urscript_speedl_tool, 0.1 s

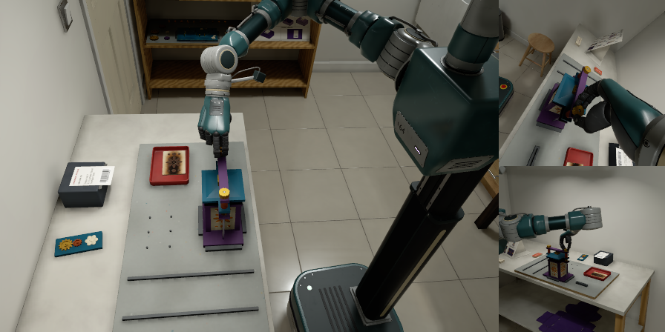R -31 678 727, 1 100 0, -3 0 -100, 18, tips 15 30 124, 24 62 125, 6 63 125, -10 43 56, -22 41 51. Base. Camera 916, 4 71 70, 100 -6 0

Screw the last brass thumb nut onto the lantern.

speedl(in_tool([-0.001, 0.002, 0.004, -0.02, 0.02, 1.11]), a=5)
rq_move(248)
set_thumb([0.000, 0.000, 0.000])
set_index([0.000, 0.000, 0.000])
set_middle([0.000, 0.000, 0.000])
set_ring([0.000, 0.000, 0.000])
set_little([0.000, 0.000, 0.000])
set_base([0.000, 0.000, 0.00])
